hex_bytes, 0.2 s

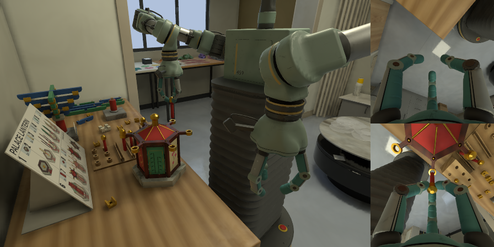R -59 258 809, 0 100 0, -61 0 79, 14, tips 0 -15 146, 13 8 146, -13 8 146. L 165 292 340, 0 100 0, -9 0 100, 40, tips 0 28 146, 24 -14 146, -24 -14 146. Base. Camera 532, -1 41 91, 100 2 0

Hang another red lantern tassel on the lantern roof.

8057FE870800800800D17800800800800800800800800800800800800800800800B80800800800800800800800800800800800800
